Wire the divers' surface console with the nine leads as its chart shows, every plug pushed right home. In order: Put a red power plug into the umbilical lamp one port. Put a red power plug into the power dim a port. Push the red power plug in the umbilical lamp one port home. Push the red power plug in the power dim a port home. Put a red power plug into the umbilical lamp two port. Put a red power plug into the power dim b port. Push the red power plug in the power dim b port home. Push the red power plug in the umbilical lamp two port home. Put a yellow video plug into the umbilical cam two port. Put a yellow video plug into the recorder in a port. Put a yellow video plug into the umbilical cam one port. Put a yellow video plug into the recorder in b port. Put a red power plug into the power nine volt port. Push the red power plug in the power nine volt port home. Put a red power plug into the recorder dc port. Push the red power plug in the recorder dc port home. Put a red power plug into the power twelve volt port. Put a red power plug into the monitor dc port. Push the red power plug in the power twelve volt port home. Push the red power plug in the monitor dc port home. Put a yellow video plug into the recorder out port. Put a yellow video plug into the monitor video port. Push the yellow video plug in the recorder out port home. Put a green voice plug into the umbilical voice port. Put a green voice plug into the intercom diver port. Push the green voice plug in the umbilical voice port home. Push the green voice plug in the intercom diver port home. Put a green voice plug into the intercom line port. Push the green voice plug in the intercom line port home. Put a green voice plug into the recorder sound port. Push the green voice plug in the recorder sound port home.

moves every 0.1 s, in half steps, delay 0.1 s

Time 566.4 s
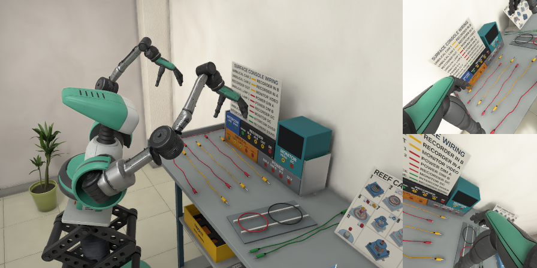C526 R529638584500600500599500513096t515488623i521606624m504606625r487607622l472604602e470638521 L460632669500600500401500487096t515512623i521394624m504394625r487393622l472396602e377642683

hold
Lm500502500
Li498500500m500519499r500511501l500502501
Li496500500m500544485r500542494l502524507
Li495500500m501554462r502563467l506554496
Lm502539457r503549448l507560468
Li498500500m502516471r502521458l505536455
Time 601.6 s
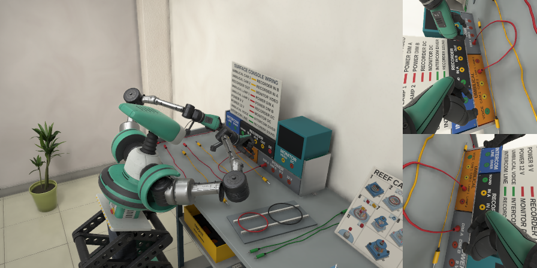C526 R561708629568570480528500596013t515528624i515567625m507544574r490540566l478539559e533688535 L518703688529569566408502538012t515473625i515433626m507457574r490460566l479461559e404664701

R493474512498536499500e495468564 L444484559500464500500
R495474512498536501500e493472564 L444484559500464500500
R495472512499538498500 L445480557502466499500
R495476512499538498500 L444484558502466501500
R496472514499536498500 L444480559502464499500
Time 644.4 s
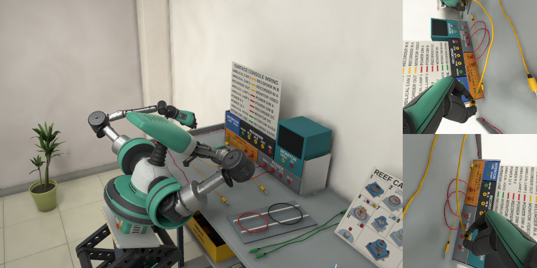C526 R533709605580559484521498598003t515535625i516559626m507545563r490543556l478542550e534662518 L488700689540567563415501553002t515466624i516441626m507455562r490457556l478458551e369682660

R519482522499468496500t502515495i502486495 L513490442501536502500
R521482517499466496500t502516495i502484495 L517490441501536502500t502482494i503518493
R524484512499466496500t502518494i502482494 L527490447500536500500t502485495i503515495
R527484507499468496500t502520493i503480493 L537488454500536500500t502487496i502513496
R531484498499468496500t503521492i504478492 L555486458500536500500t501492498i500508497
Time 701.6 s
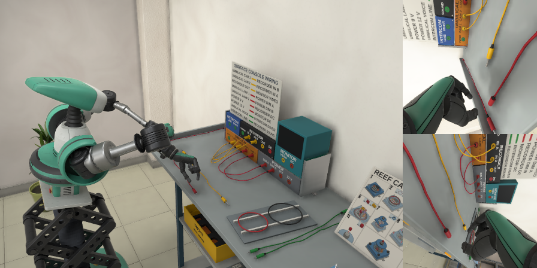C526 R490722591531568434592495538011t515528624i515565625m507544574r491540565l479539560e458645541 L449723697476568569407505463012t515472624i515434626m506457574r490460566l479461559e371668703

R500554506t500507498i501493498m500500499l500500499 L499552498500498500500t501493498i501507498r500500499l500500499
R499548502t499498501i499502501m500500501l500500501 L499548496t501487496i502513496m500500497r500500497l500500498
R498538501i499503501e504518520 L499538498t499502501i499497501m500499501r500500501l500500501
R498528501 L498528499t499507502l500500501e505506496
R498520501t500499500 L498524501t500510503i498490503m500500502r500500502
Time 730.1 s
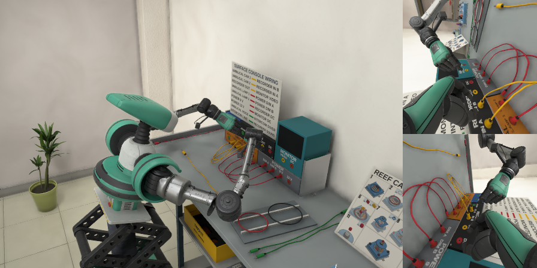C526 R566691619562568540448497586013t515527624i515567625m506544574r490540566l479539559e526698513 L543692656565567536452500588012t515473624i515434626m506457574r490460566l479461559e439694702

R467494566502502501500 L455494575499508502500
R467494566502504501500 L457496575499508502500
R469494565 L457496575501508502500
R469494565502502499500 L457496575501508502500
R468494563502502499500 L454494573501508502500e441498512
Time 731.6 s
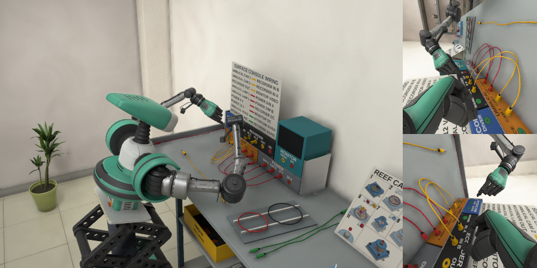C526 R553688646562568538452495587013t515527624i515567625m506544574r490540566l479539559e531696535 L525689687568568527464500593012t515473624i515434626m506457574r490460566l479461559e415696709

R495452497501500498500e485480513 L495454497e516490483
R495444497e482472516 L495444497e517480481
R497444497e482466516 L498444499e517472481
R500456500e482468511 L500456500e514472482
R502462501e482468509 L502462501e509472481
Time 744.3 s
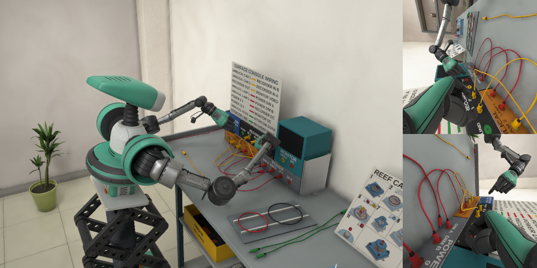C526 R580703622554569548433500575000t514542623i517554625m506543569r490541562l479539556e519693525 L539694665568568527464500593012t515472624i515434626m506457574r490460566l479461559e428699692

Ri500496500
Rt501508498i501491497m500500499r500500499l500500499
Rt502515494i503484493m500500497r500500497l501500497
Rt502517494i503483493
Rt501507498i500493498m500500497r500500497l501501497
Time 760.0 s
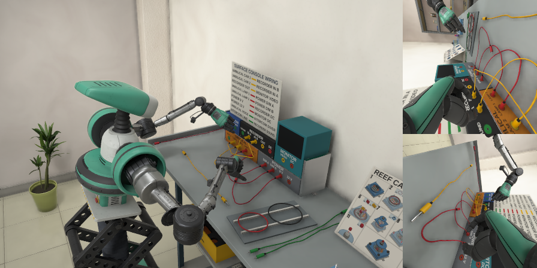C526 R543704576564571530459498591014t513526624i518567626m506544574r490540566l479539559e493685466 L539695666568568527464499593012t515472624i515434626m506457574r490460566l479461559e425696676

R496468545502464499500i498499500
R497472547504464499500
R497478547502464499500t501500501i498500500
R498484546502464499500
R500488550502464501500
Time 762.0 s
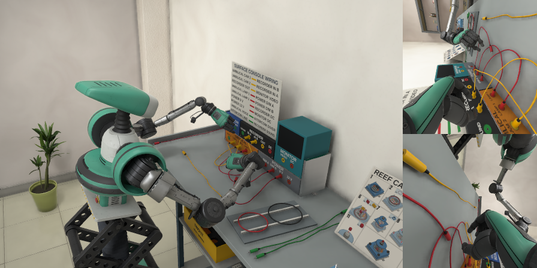C526 R541719611519568571405495531014t515527625i515567626m506544574r490540566l479539559e507705509 L539695666568568527464500593012t515472624i515434626m506457574r490460566l479461559e425696676

hold
hold
hold
R500498500
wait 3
R502516499t500502500i500498500
R503534497
R503546497
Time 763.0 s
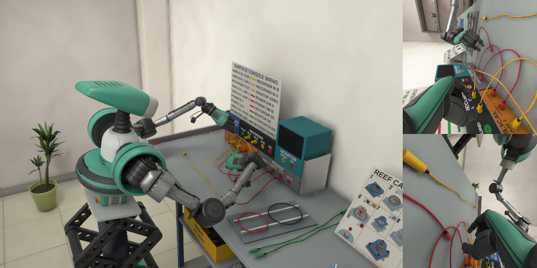C526 R541721611519568570405495531012t515528625i515566626m506544574r490540566l479539559e507706509 L539694666568568527464500593012t515472624i515434626m506457574r490460566l479461559e425696676

R503550497
R501546498
R499538498
R500526500
R500518500
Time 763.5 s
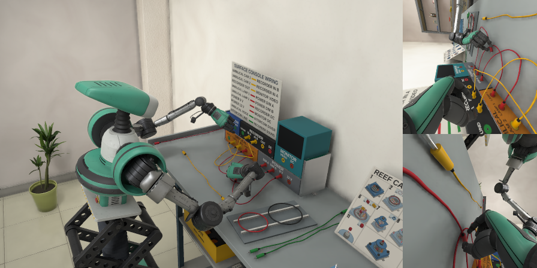C526 R542733610519568570405495531011t515529625i515565626m506544574r490540566l479539559e505710509 L539695666568568527464500593012t515472624i515434626m506457574r490460566l479461559e425696676

R500510500
Rt502500500
hold
Rt502504500i500496500
Rt502506500i501494500
Rt502506500i501493500
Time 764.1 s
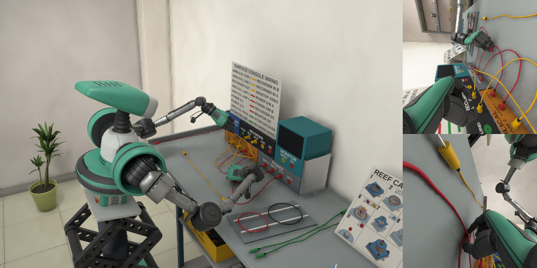C526 R542734610519568571405495531009t513530625i515565626m506544574r490540566l479539559e504710509 L539694666568568527464500593012t515472624i515434626m506457574r490460566l479461559e425696676

R500506500t502506499i501491499
Rt502506500i501495499
Rt501502499i501493498
Rt502506498i502488497m500500499r500500499
Rt502513495i503482494m500500497r500500497l500500497
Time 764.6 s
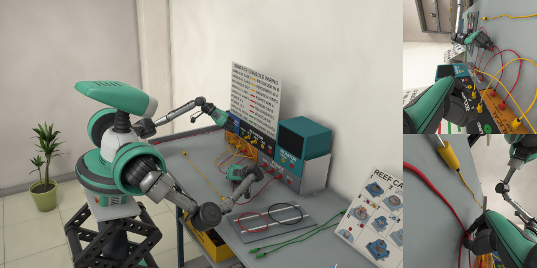C526 R542734611519568571405495530002t514536624i515562626m506544574r490540566l479539559e504710509 L539694666568568527464500593012t515472624i515434626m506457574r490460566l479461559e425696676

Rt503517494i504477492
Rm500500497r500500497l501500497
Ri504479492m500500497r500500497l501501498
Rm500500497r500500497l501501498
Rm500500497r500500497l500500498
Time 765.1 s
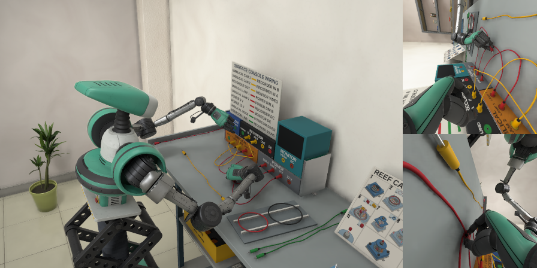C526 R542734611519568571405495530000t514537624i516560626m506544570r490540561l479540555e504710510 L539694666568568527464500593012t515472624i515434626m506457574r490460566l479461559e425696676

Rm500500497r500500497l500500498
R503506495
R503496495t503517494i503478492m500500497r500501498l500501498
R500482494
R499460490499502498500i502478491m500500497r500501498
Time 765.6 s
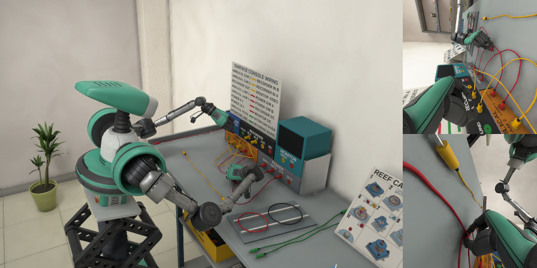C526 R542733610519568571405495531000t515537624i519559627m506544565r490541558l479541552e505710509 L539695666568568527464500593012t515472624i515434626m506457574r490460566l479461559e426696676

R497440488499506498500t502516495i499481493m500501498r499501499l500501499 L499500498
R493424491499518498500t501510497i497487495r499501499e505480467
R498418499499530498500t502508498i498489496r500501499e507476465
R510422507499536498500t502509497r500501499
R524432518499538498500 L500502500
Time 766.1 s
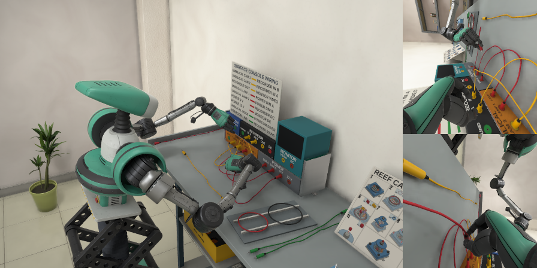C526 R542716609531568566411496545002t514535625i516558626m506545563r490542556l478542551e506704502 L539695666568568527464500593012t515472624i515434626m506457574r490460566l479461559e425696676

R541444528499538498500t501510497
R555454534499536498500
R563460538499536498500t501513497i501488496
R565462540499538496500t502514496i502486495
R565474540499538496500t502516495i503484494 L498500499
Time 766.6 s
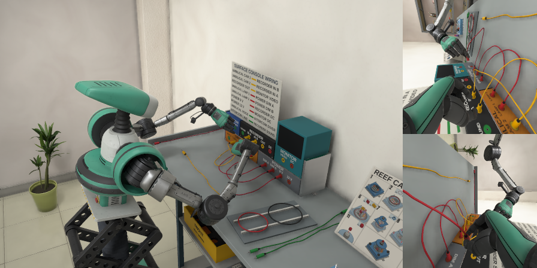C526 R556702616552568551431498572002t514535625i516558626m506545563r490543556l478542551e511698511 L539695666568568527464499593012t515472624i515434626m506457574r490460566l479461559e425696676

R563490540499536496500t502518494i503482493
R556512536498532499500t502519493i503480492 L500502500
R550524531498526499500t502520492 L500502500498500501500
R542524523499514498500
R532514518
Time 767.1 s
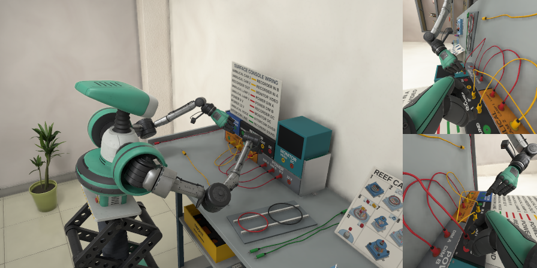C526 R571703625565568534454500589001t514536624i518558626m506545563r490543556l478542551e513695522 L539695666568568526464500593012t515472624i515434626m506457574r490460566l479461559e425696676

R517508510t503516495i501482493r500501500
Rt503510497i500488496
Rt502509497i500489496
hold
hold
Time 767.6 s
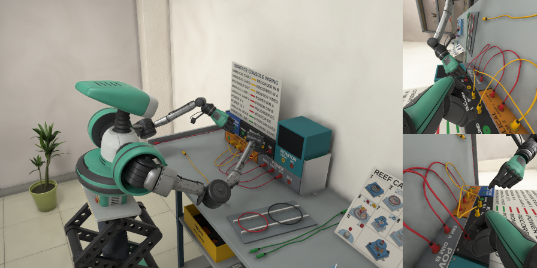C526 R575704627565568534454500589002t514535624i516558626m506545563r490543556l478542551e513695524 L539695665568568526464500593012t515472624i515434626m506457574r490460566l479461559e425696676

Ri502490497
hold
R501498502500504500500
R505498505500508500500
R506500507500510500500
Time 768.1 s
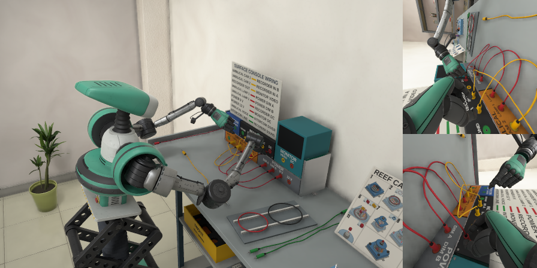C526 R575704627566568532457500590002t514535624i516558626m506545563r490543556l478542551e513695525 L539695665568568526464500593012t515472624i515434626m506457574r490460566l479461559e425696676

R506500507498510501500
hold
R502498501
hold
hold
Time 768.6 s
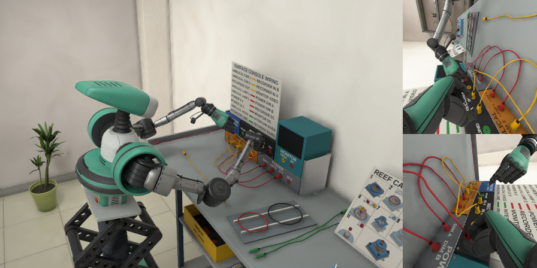C526 R576704628567568528461500592002t514535624i516558626m506545563r490543556l478542551e513694526 L539695665568568526464500593012t515472624i515434626m506457574r490460566l479461559e425696676

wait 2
R501500502
R505500505
R508498506
R507498502
R506500500t500511497i502488496
Rt500512496i502486495
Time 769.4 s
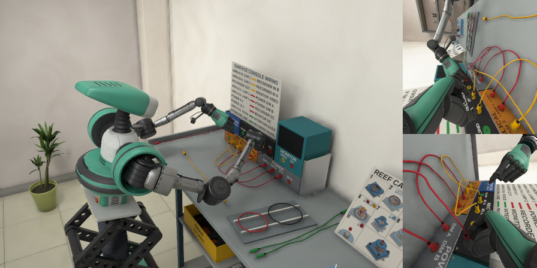C526 R577704629567569529461500592002t515535624i516558626m506545563r490543556l478542551e513694528 L539695665568568526464500593012t515472624i515434626m506457574r490460566l479461559e425696676

Rt500514495i502484494
Rt500516495i502483494
Rt500518494i502481493
Rt501520493i503480492
R508500500502500499500t501520493
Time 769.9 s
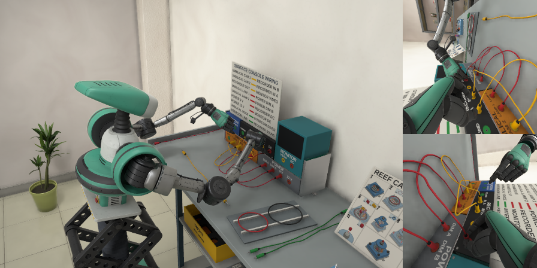C526 R577704629567569529461500592001t514535624i516558626m506545563r490543556l478542551e513694528 L539695665568568526464500593012t515472624i515434626m506457574r490460566l479461559e425696676

R511500501502498499500
R509502502500496500500
R507502504500494500500
R507502504
hold
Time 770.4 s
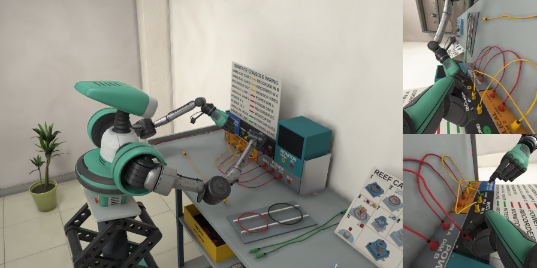C526 R579704629566568531458500591000t514536624i522557626m506545563r490543556l478542551e514693528 L539695665568568526464500593012t515472624i515434626m506457574r490460566l479461559e425696676

Rt503519493
hold
R505502505500502500500
R505502505498506501500t504519493
R506500507499512502500
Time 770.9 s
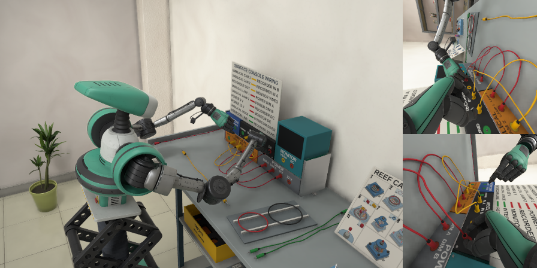C526 R579704629566569530459500591000t514536624i522557626m506545563r490543556l478542551e514693528 L539695665568568526464500593012t515472624i515434626m506457574r490460566l479461559e425696676

R507500509499514502500
R507500509499514502500t505519493i497480491
R508502506499510502500
hold
R507504502498502501500
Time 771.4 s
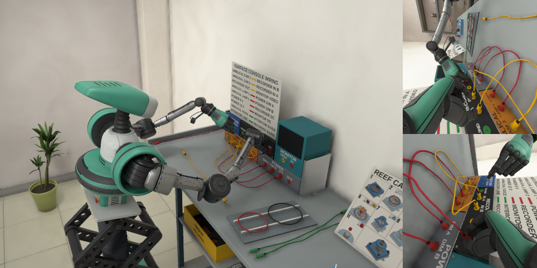C526 R579704630567571523468500595000t516536624i524556626m506545563r490543556l478542551e514692530 L539695665568568526464500593012t515472624i515434626m506457574r490460566l479461559e425696676

hold
Rt505520493
hold
Rt504515495i496481491
R504502501t501505499i498494498
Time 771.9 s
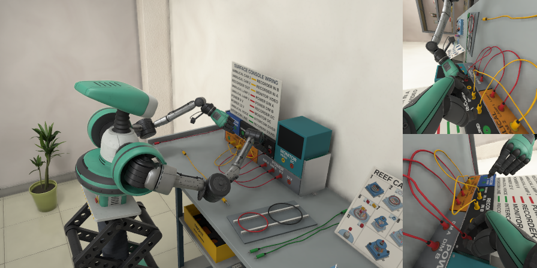C526 R579704630567571522469501595000t516536624i524556626m506545563r490543556l478542551e514692530 L539695665568568526464500593012t515472624i515434626m506457574r490460566l479461559e425696676

Rt499500500i501501500
R502500499t500499500i501502500
Rt500499500i501502500
R498498499t500498500i500502500
R495498497t500495500i498506500m500499503r500498502l500499502
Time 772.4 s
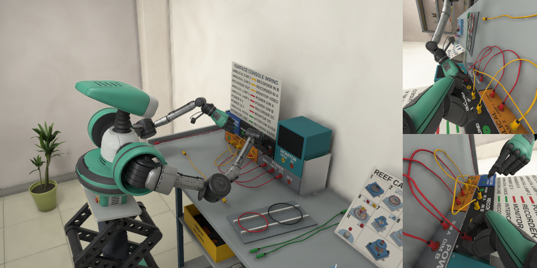C526 R579704630567571522469501595004t515533625i524559626m506545563r490543556l478542551e514692530 L539695666568568526464500593012t515472624i515434626m506457574r490460566l479461559e425696676

R492498494500494500500i495506500m500499506r500497504
R489500491502486499500i494504499m500500506r500498507l501498505
R484500488502480501500m500500506l500499503
R482502488501478502500i497500500m500499505r500499503
R489506491500484500500i497500500m500499504r500500502l500500502
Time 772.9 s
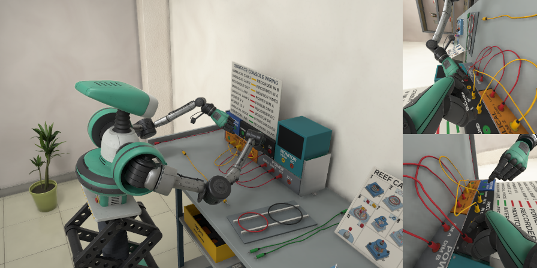C526 R576704628564571529459500591011t515529625i518565625m506544571r490540563l478540556e514694527 L539695665568568526464500593012t515472624i515434626m506457574r490460566l479461559e425696676

R494512493500492500500r500500502
Rr500500502
R498502501t500501500r500500502l500500502
hold
Rm500500501
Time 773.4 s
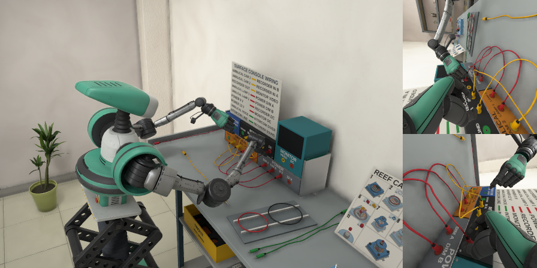C526 R575706627563571533454500589010t515529625i515565626m507543574r490540566l478540558e513695526 L539695665568568526464500593012t515472624i515434626m506457574r490460566l479461559e425696676

Rl501499501
R499502498
R499504498t499504500i500497500
Rt499506500i500495500
Rt500506500i501494500
Rt500506500i500494500
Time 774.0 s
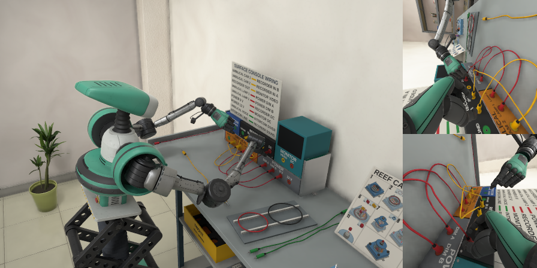C526 R575706627563571533454500589004t515534625i515561626m507543574r490540566l479539560e513695526 L539695665568568526464500593012t515472624i515434626m506457574r490460566l479461559e425696676

Rt500506500i500494500
Rt500506500i501494500
Rt500502499i500497499
R500496500t500506497i501493497m500500499r500500499l500500499
R500494500t501511496i502489496m500500497r500500497l500500497
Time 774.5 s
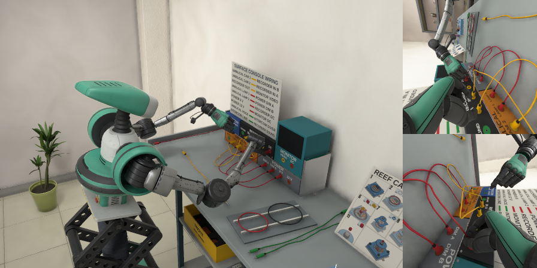C526 R575706627563571533454500589000t515538625i516556626m507543574r490540566l479539560e513695526 L539695665568568526464500593012t515472624i515434626m506457574r490460566l479461559e425696676

R500492500t501514495i502487495l501500497
R500492500m500500497r500500497
R500494500m500500497r500500497l501501498
Rm500500497r500500497l500500498
hold
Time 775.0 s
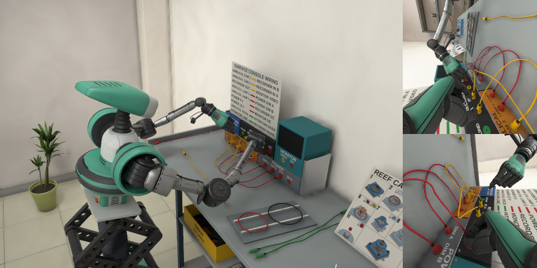C526 R575705627563571533454500589000t515539624i516555625m507543569r490540561l479540555e513694526 L539695665568568526464500593012t515472624i515434626m506457574r490460566l479461559e425696676

Rm500500497r500500497l500500498
R502498501
R507498502m500500497r500501497l500501498
R512498505
R516500506m500500497l500501499
R521500507m500501498r499501499l500501499
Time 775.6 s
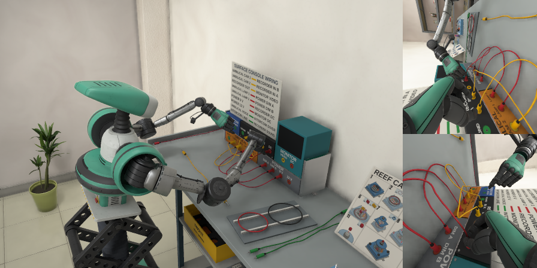C526 R575704627562571533454500589000t516539624i516555625m507544565r491541557l479540552e514693527 L539695665568568526464500593012t515472624i515434626m506457574r490460566l479461559e425696676

R525502507
R527502507
R522502504m500501499r500501499l500501499
hold
hold
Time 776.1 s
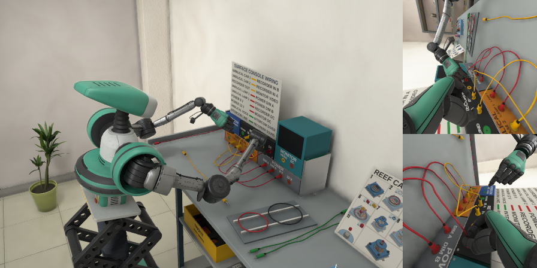C526 R577704628562571533453500588000t518538625i516555625m507545563r490542556l478542551e514692529 L538695665568568526464500593012t515472624i515434626m506457574r490460566l479461559e425696676

hold
R516500504t498512496i502490497m500499501l500500501
R511500503t497503498i500499499m500499504r500499504l501498502
R507500502t497493500i499508500m500499508r500498508l501499505
R504500501t497490500i498511500m499499509l500498505e502496493
R500500500t497489500i498512500l500499503
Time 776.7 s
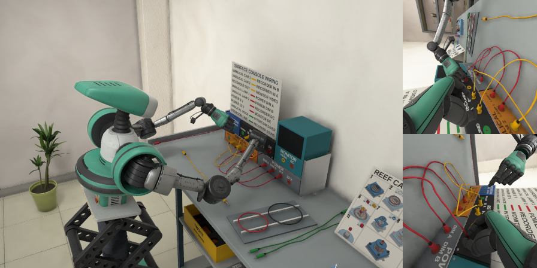C526 R577704628563571533454500589005t516532624i516561625m507544571r490540563l478540555e514692528 L539695666568568526464500593012t515472624i515434626m506457574r490460566l479461559e425696676

R493498498i499507500r500500502l500500502 Lt500498501i500504500
R483480492t500498500i500502500m500500502r500500502l500500502 Lt500496501i500506500
R475460486500504500500m500500501r500500502 Lt500495500i500506500
R464454481500516500500t500501500i500499500 Lt500494500i501507500
R457458479500528500500l501500501 Lt500494500i501507500
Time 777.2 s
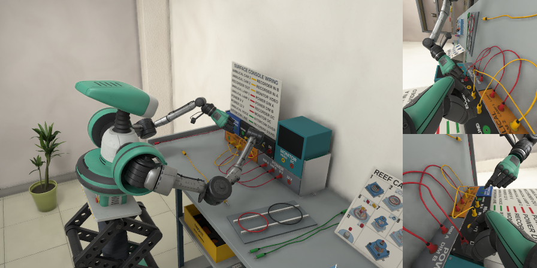C526 R572698626564571530458500591013t515527624i515567625m506543574r490540566l478540558e515692524 L539695666568568526464500593004t515467625i516441626m506457574r490460566l479461559e425696676

R454466478500536500500 Lt500495500i501507500
R459472472499538498500 Lt500494499i501506499
R465478466499538498500l500499501 Lt500494499
R472482460500538500500 Lt500495500
R477488455498538501500 Lt500498500
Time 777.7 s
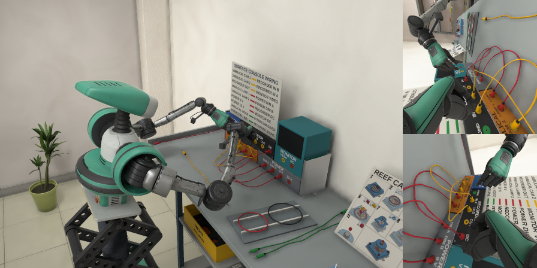C526 R562691617571570507490500600013t515527624i515567625m506543574r490540566l479539560e514692517 L539695666568568526464500593000t515460625i517448626m506457574r490460566l479461559e425696676

R478490452498536501500 Lt501496498i501506498m500500499r500500499l500500499
R480490450498536501500 Lm500500497r500500497l500500498
R480490450500538500500 Ll500500497
R480490450499538498500 Lm500500497r500500497
R481490449498538499500 Lm500500497r500499498l500499498
